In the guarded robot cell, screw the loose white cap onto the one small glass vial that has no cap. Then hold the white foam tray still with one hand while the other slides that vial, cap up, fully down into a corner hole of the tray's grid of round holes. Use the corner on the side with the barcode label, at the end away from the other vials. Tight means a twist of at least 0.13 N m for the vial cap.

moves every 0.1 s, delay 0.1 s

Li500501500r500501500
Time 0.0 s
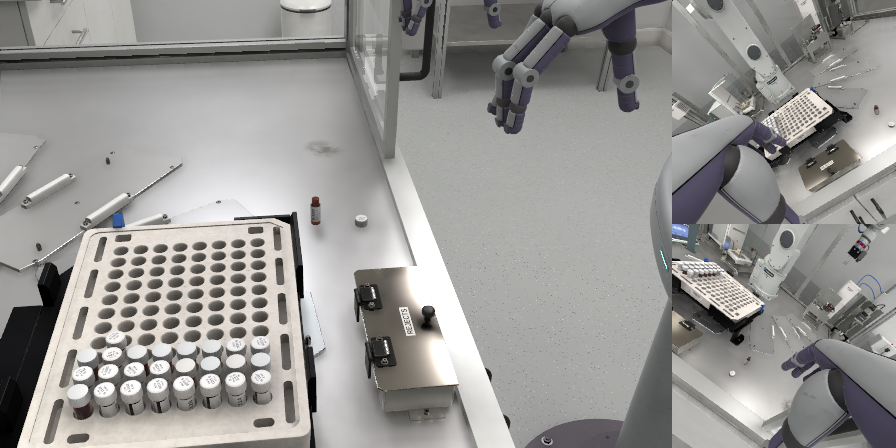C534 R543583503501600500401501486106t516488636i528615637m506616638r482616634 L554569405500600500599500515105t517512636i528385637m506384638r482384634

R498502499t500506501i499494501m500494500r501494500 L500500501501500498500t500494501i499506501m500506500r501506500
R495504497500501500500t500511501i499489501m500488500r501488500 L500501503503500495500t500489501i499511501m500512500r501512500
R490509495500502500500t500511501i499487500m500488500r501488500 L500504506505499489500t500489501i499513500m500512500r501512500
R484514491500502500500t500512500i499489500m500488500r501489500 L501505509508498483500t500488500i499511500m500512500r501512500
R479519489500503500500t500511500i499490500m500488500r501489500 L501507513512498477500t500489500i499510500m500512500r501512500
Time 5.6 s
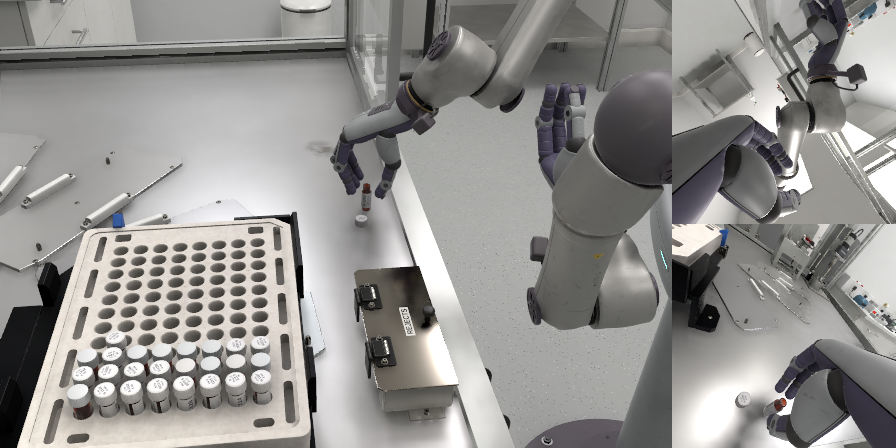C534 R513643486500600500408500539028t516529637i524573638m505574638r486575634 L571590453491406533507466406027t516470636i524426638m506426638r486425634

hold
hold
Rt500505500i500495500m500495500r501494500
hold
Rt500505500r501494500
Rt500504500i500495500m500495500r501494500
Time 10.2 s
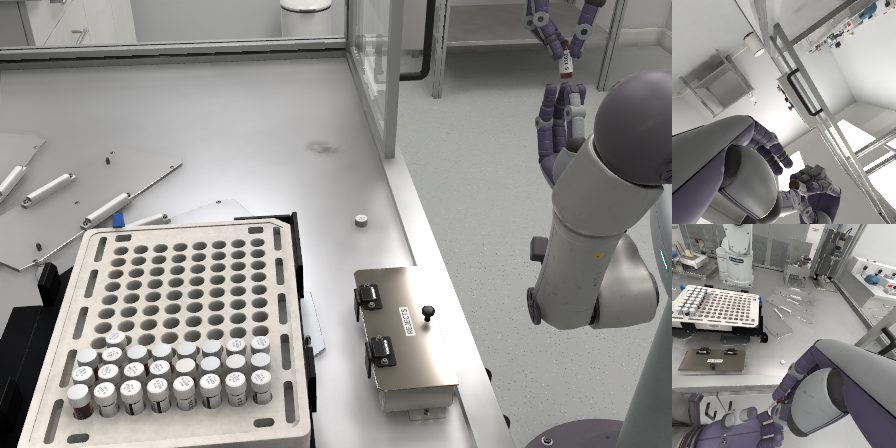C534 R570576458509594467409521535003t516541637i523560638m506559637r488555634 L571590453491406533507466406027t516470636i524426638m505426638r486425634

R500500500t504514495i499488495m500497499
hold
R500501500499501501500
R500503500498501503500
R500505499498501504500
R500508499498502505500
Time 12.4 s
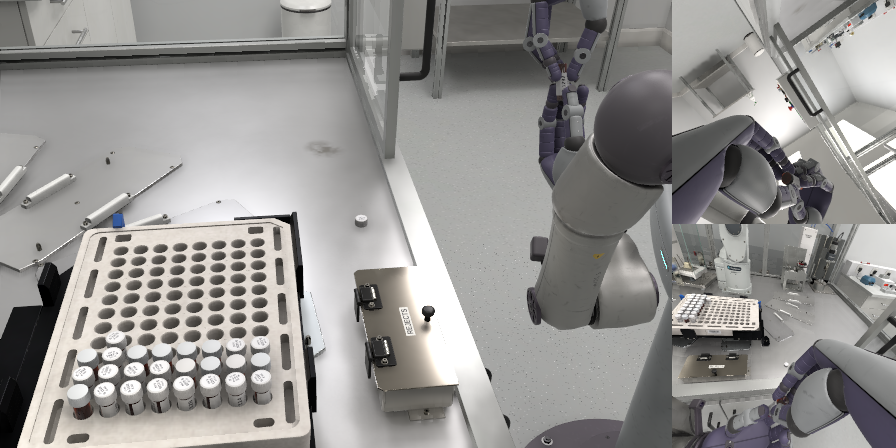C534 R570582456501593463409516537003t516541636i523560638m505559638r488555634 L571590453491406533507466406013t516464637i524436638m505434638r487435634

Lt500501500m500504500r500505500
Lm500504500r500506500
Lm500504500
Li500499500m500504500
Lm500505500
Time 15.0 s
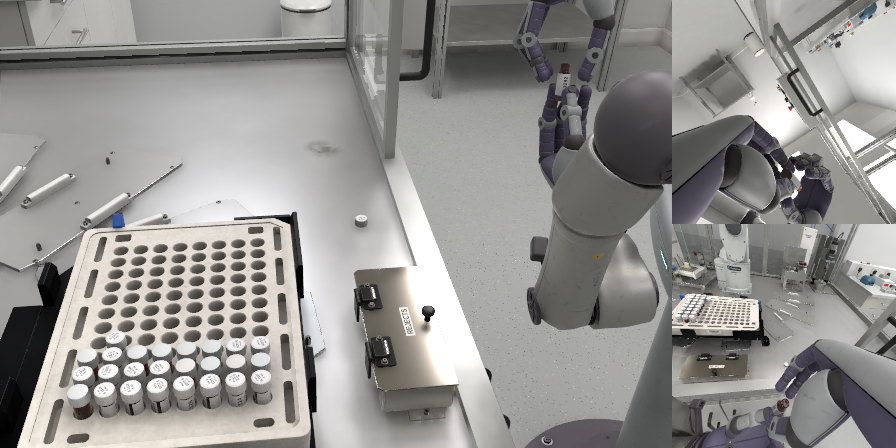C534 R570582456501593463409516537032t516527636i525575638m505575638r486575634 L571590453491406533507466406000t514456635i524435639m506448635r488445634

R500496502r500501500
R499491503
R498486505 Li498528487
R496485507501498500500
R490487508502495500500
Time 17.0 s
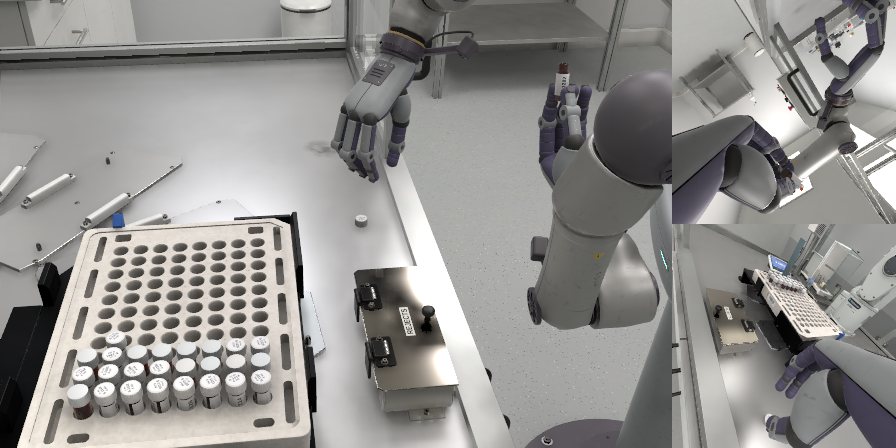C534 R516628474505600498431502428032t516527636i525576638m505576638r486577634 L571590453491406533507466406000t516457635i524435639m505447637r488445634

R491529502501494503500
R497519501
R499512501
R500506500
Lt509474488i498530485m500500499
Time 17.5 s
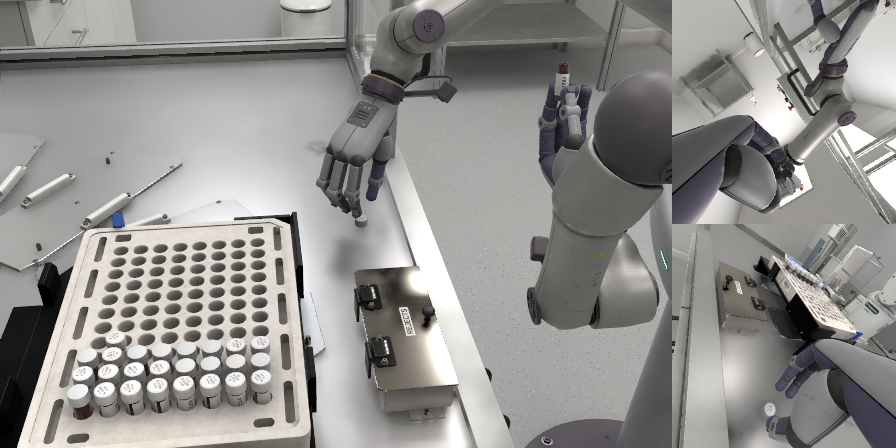C534 R511642475500600500438500421032t516527636i525576638m506576638r486577634 L571590453491406533507466406000t516457635i524435639m505447637r488445634

hold
hold
R500500500
R500502500
R501504500
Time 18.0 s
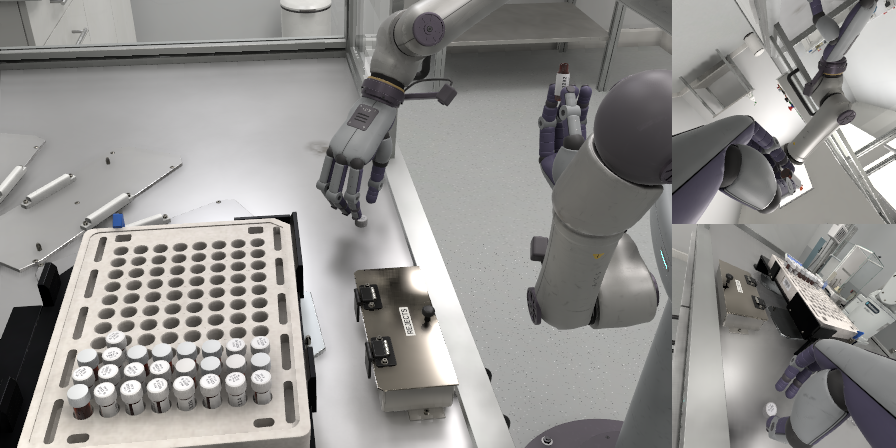C534 R511643475500600500438500421032t516527636i525576638m505576638r486577634 L571590453491406533507466406000t516457635i524435639m505447636r488445634

R501505500
R500505500 Li498531485m500499501
R500505500
R500505501
R500506500
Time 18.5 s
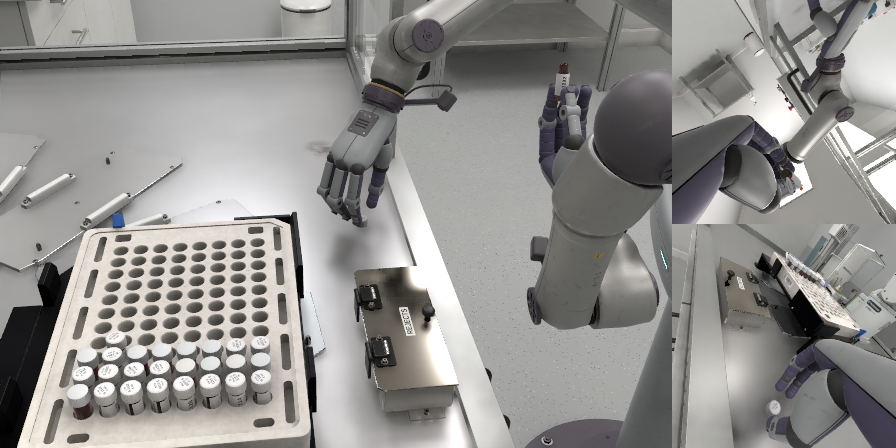C534 R511645475500600500438500421032t516527636i525576638m505576638r486577634 L571590453491406533507466406000t516457635i524435639m505447636r488445634

R500506500
R501505500
R501505500
R500505500
R499505500
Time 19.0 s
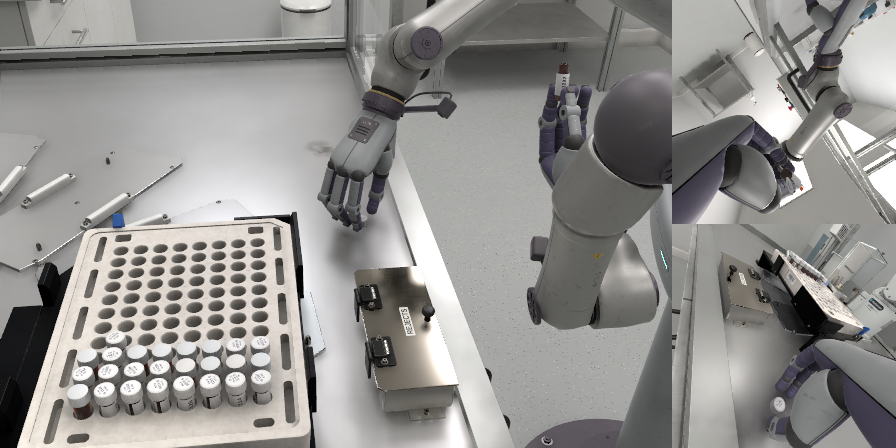C534 R511648475500600500438500421032t516527636i525576638m505576638r486577634 L571590453491406533507466406000t516457635i524435639m505447636r488445634

R500505500
R500500500
hold
hold
Lt510474488i498531484m500499501
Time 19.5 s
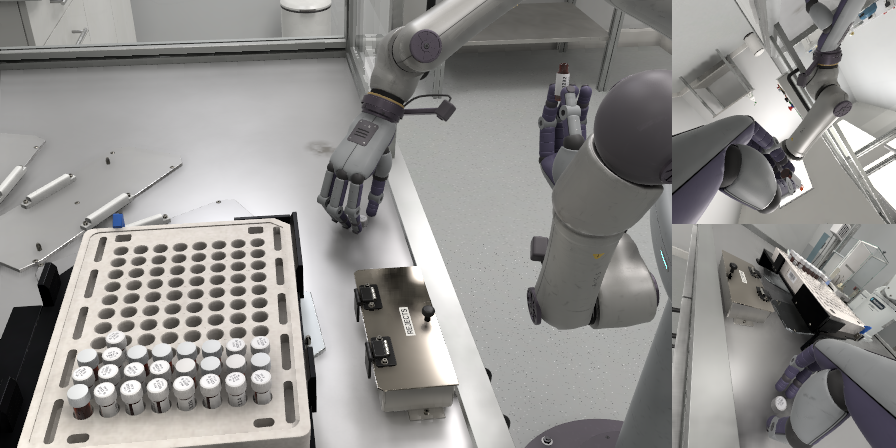C534 R511649475500600500438500421032t516527636i525576638m506576638r486577634 L571590453491406533507466406000t516457635i524435639m506447636r488445634

hold
hold
Rt500502500i500497500m500497500r500496500
Rt500504500i500495500m500495500r501494500 Li498530485
hold
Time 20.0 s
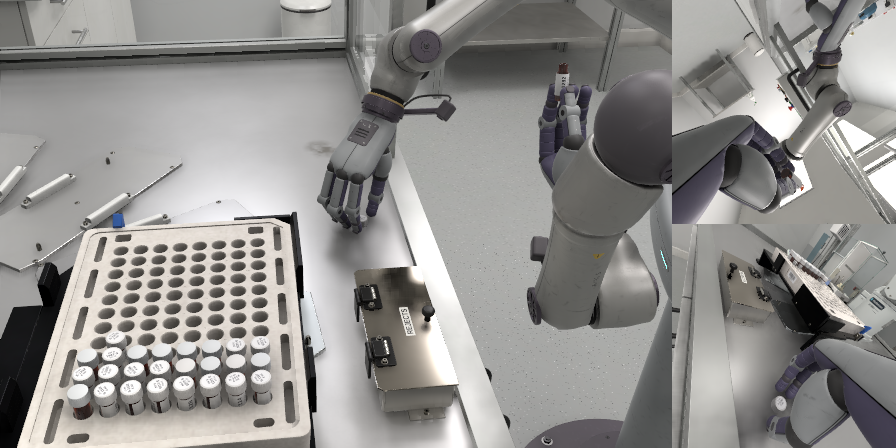C534 R511649475500600500438500421030t516527636i525574638m506574638r486575634 L571590453491406533507466406000t517457635i524435639m506447637r488445634

Rt500504500i500495500m500495500r501494500
Rt500503500i500495500m500495500r501494500
Rt500503500i500495500m500495500r501494500
Rt500503500i500495500m500495500r501494500
Rt500504500i500495500m500495500r501494500
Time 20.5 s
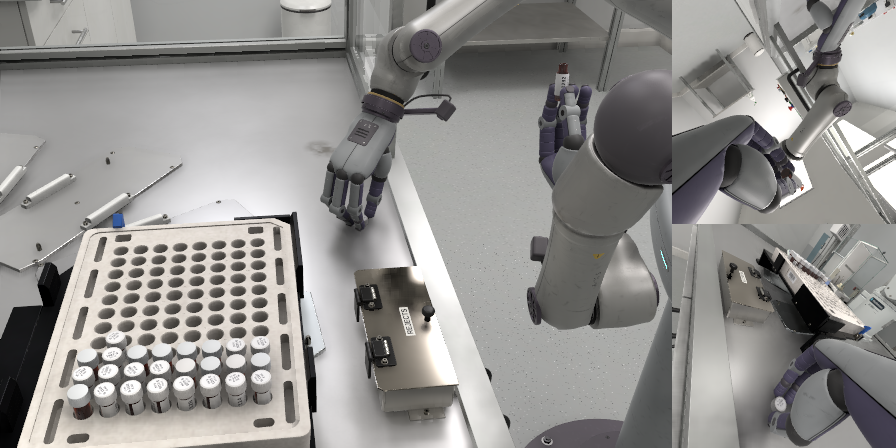C534 R511649475500600500438500421018t517532637i524566638m505566638r487565634 L571590453491406533507466406000t517457635i524435639m505446637r488445634

Rt500504500i500495500m500495500r501494500
Rt500499500m500495500r501494500
Rt500504499i500497499m500499499r500497500 Lt509475489i498531485
Rt501511497i500494498m500499499
Rt502519494i499492496m500498498
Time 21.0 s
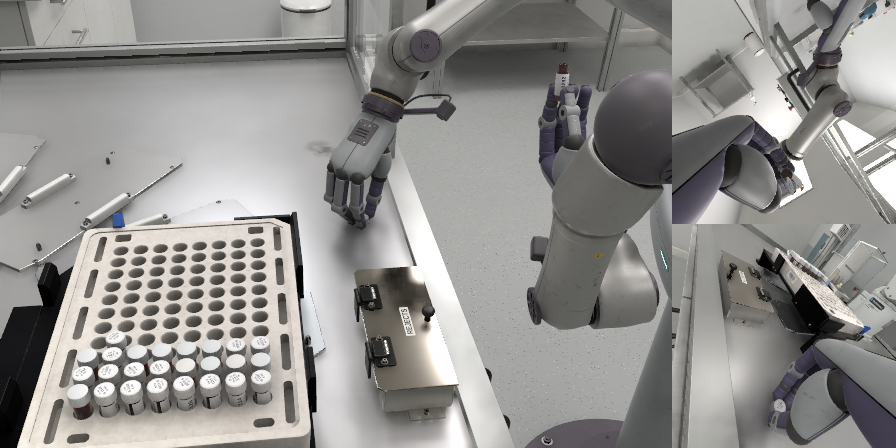C534 R511649475500600500438500421013t516533637i523562638m506562638r488557634 L571590453491406533507466406000t517457636i524435639m506447637r488445634

Rt502520494i499490496m500496498
Ri499489496m500494498
Rt501517495m500493497
Ri499488496
hold
Li498531484m500498501
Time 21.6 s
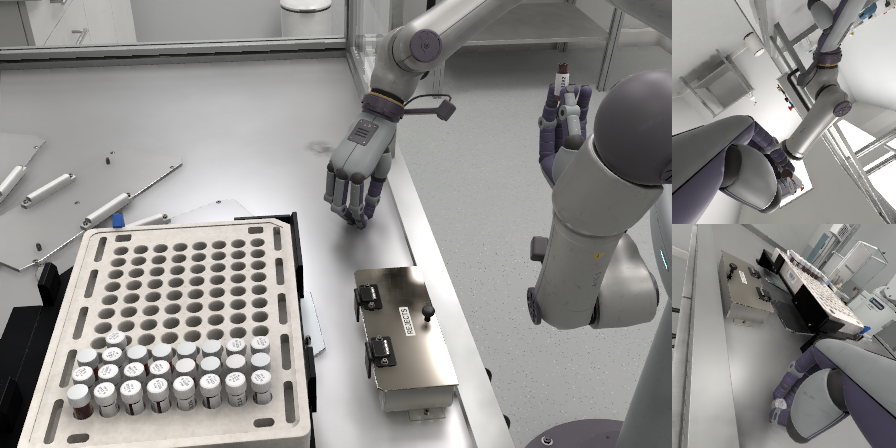C534 R511649475500600500438500421010t517536636i523563638m506563638r488558634 L571590453491406533507466406000t517457636i524435639m505446637r488445634

R500500500
R500497500
R501493500500499500500
R502485498
R505478496499498500500
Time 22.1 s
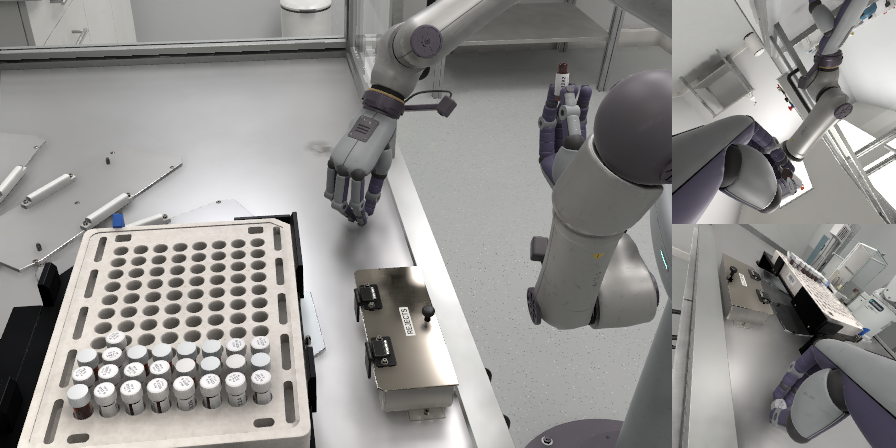C534 R512647475500600500439500421010t516536636i523562638m506563638r488558634 L571590453491406533507466406001t517457636i524435639m506445637r488445634

R510468492499495501500
R516459488499492501500
R523452482499489501500
R528448479498486501500
R530448478498485501500
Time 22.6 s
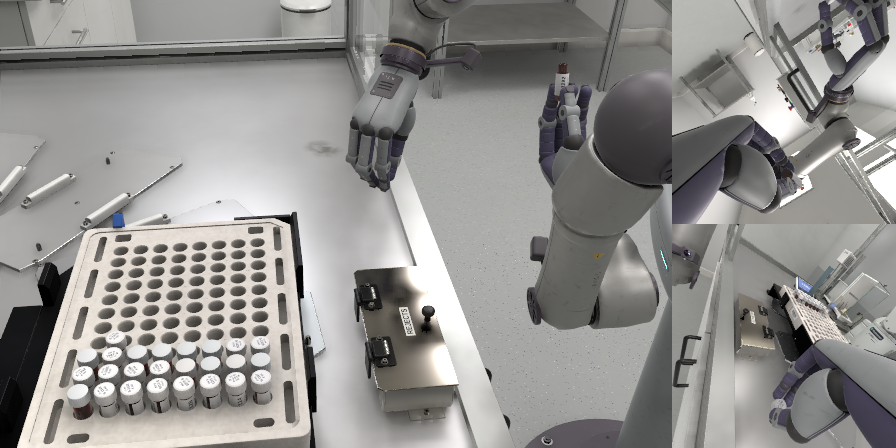C534 R520625468498600498451497413010t516536636i523562638m505563638r488558634 L571590453491406533507466406001t517458636i524435639m506445637r488445634

R530447479498484501500
R531445478498483501500
R531448480498483500500
R533446480498481501500
R533448482497480501500
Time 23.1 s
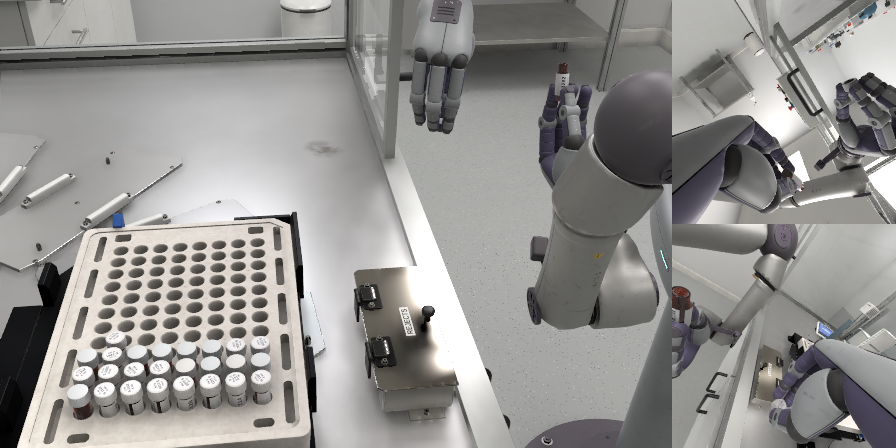C534 R537596456497600493480493402010t516536636i523562638m506563638r488558634 L571590453491406533507466406001t517458636i524435639m506445637r488445634

R535448484497477501500
R534453488497476501500
R534458493497473502500
R531467499496471502500
R529477506496469502500 Lt508475489i498530485
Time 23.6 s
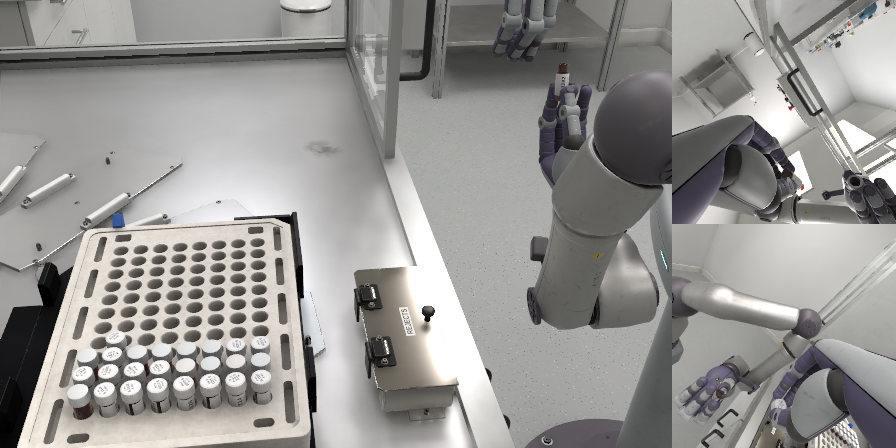C534 R555570450497599486526487404010t516536636i523562638m506563638r488558634 L571590453491406533507466406001t517458636i524435639m505445637r488445634

R527488513497469502500
R522499518497470501500
R518506519497473501500
R512511516498479501500
R508512511499485500500
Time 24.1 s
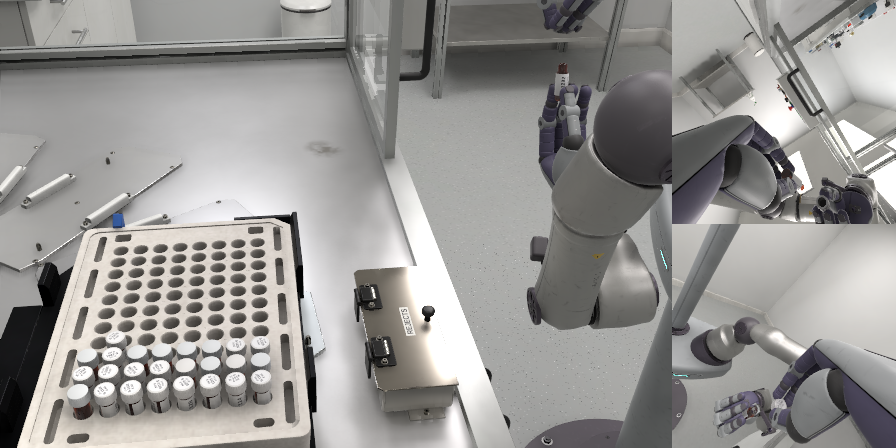C534 R568567457502598479572484432010t516536636i523562638m506563638r488558634 L571590453491406533507466406001t517458636i524435639m506445637r488445634

R504511505499492499500
R502508501
hold
R500501500501500500500
hold
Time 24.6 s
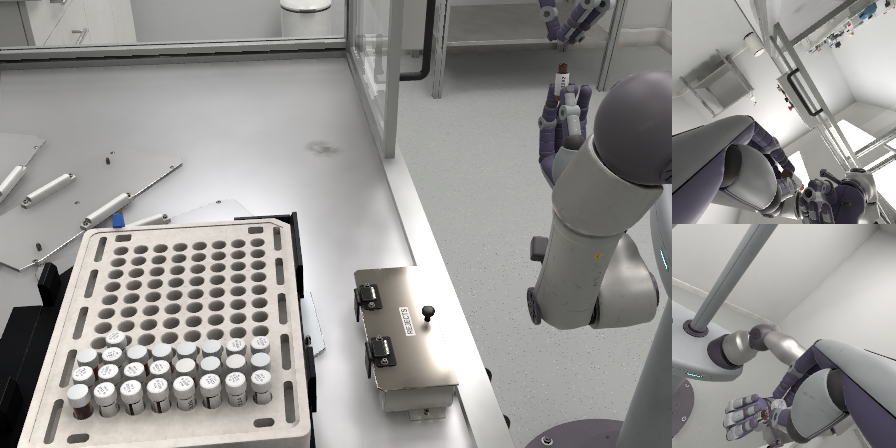C534 R570570459504597478578483440010t516536636i523562638m506563638r488558634 L571590453491406533507466406001t517458636i524435639m506445637r488445634

hold
R499501500
R499502499
R500503499
R500504499
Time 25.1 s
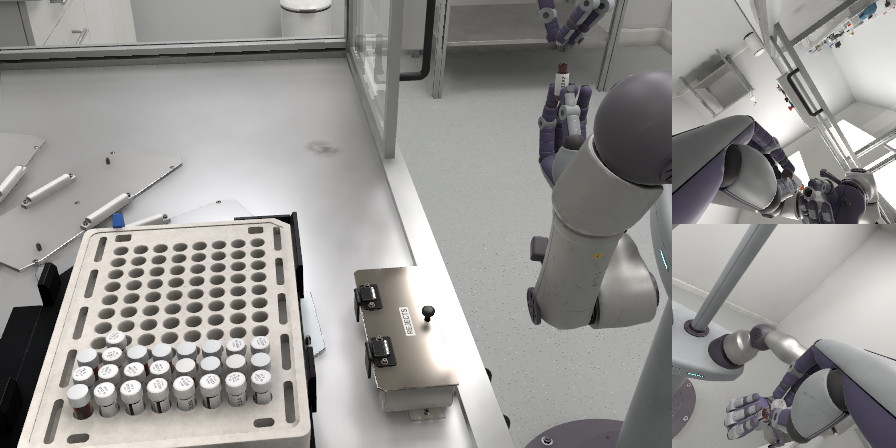C534 R570571459504598478579483440010t516536636i523562638m505563638r488558634 L571590453491406533507466406001t517458636i524435639m506445637r488445634

R500505499
R500505499 Lt507475489
R500505499
R500505499
R500504499
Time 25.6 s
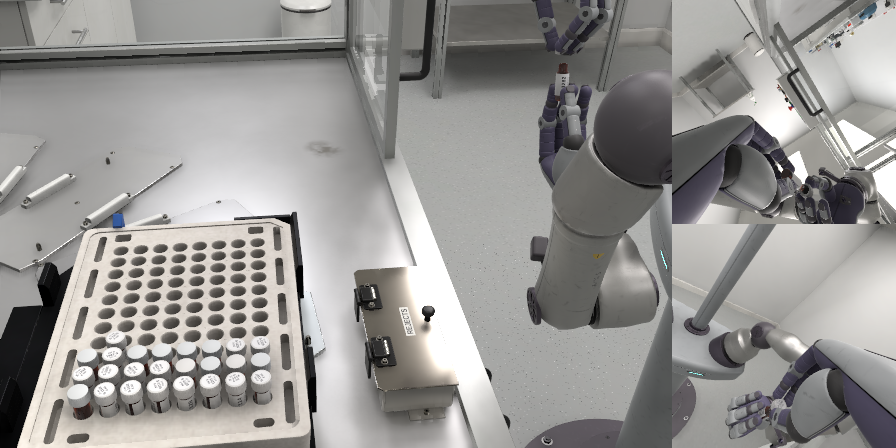C534 R570574458504598478579483440010t516536636i523562638m505563638r488558634 L571590453491406533507466406001t517457636i524435639m506445637r488445634

R500504499
R500504499
R500504499
R500504499t502516495m500492496
R501504499
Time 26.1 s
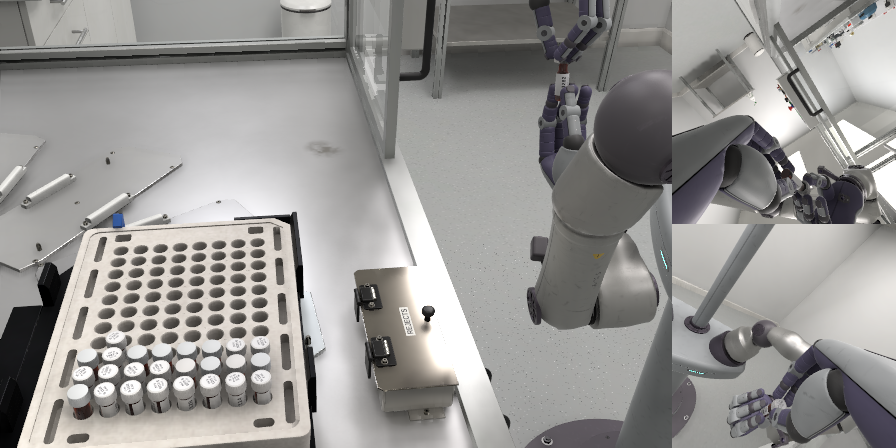C534 R570576458504598478578483440010t516536636i523562638m506563638r488558634 L571590453491406533507466406001t516457636i524435639m505445637r488445634

R501503499
R500500500
Lt507476490m500501500
hold
hold
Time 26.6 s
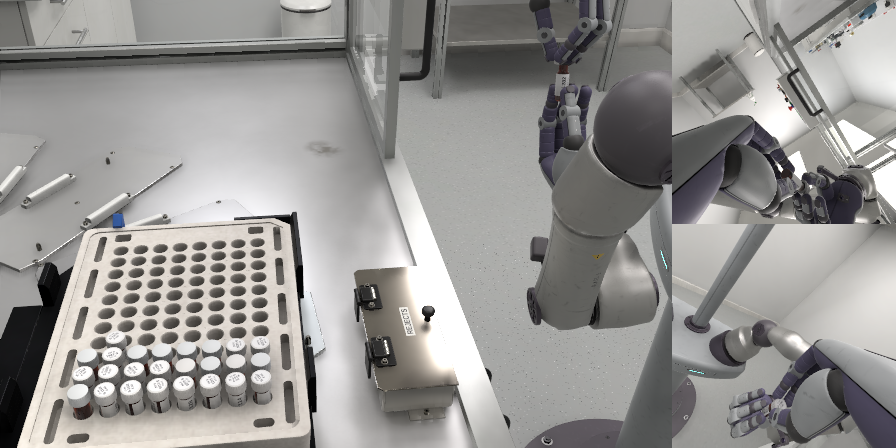C534 R570577457504598478579483440010t517536636i523562638m506562637r488558634 L571590453491406533507466406001t516458636i524436639m506445638r488445634

hold
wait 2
R499500500
hold
R500501501
hold
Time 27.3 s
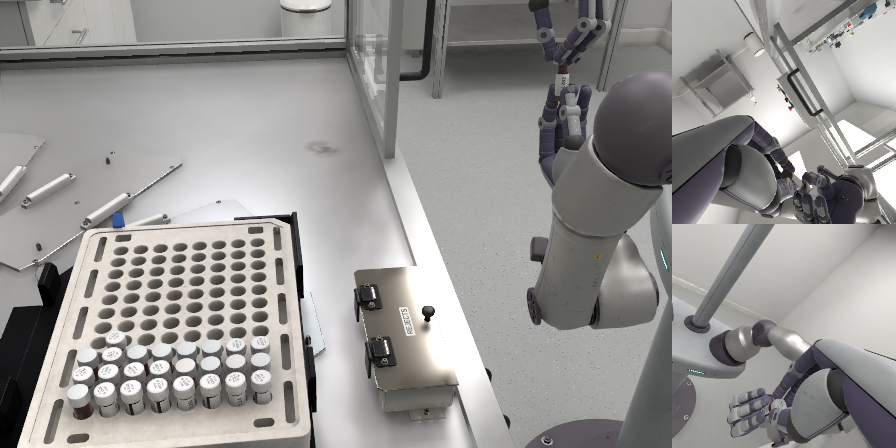C534 R570576457504598478578483440010t517536636i523562638m505562637r488558634 L571590453491406533507466406001t516458636i524436639m506446638r488445634

R501500500
hold
R501500499
L500500500
R500500498
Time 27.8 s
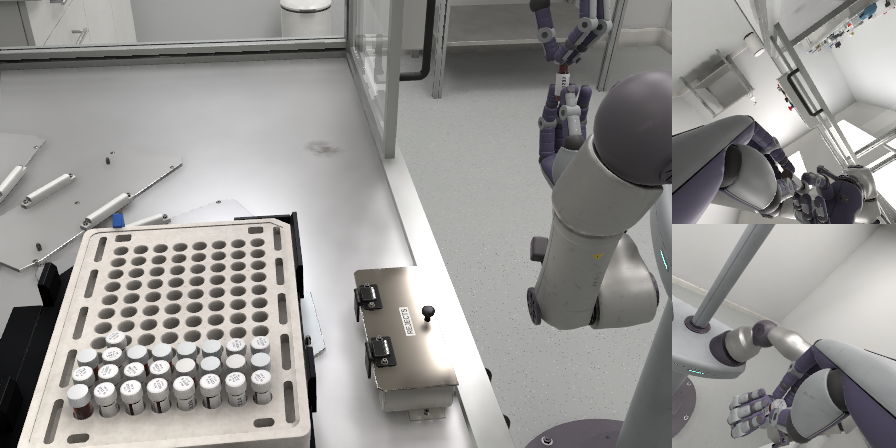C534 R570576458504598478578483440010t517536636i523562638m506562637r488558634 L571590453491406533507466406001t516458636i524436639m506446638r488445634

hold
R499500499
R498501500
R499501501
hold
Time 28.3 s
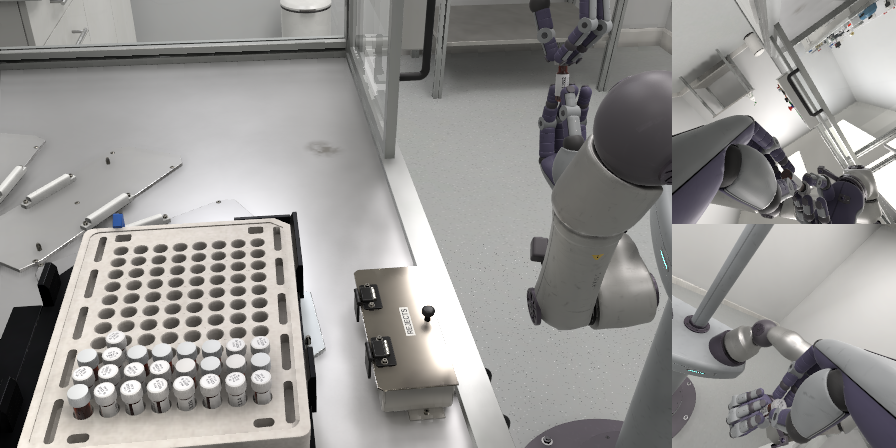C534 R570577457504598478578483440010t517536636i523562638m506562637r488558634 L571590453491406533507466406001t516458636i524436639m506446638r488445634

R500500502
hold
hold
R501501499
R501502498
